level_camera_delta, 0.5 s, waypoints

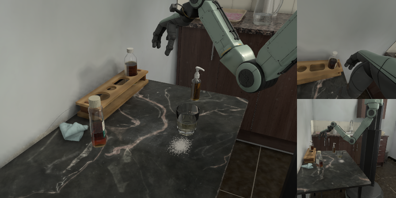R 56 341 1088, -27 96 -7, -43 -5 90, 74, tips 20 9 148, 31 102 150, 8 103 149, -13 49 80. Base. Camera 548, 0 47 88, 100 0 0

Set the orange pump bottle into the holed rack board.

R648528427481524535501t500500500i500501500m500500500r500500499 B500500500
